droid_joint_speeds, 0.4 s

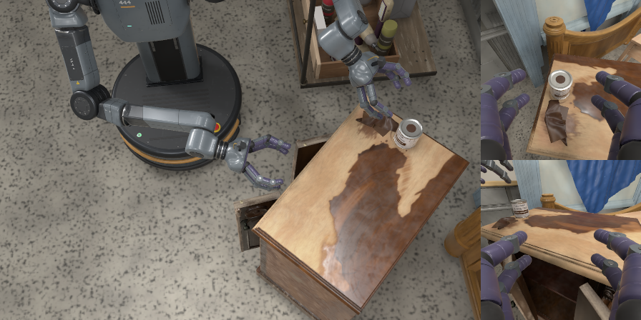R joints 40 4 -67 90 44 -22 84, 617 384 786, 31 94 -17, 95 -31 1, 103, tips 22 -61 175, 22 61 176, -22 61 176, -22 -61 176. L joints 89 120 -80 116 -130 62 -32, 482 739 905, 50 66 -56, 79 -61 0, 108, tips 22 63 176, 22 -64 176, -22 -63 176, -22 63 176. Torso joints 427. Camera 1278 255 2366, -40 0 -92, 9 100 -4

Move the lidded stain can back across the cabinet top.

done
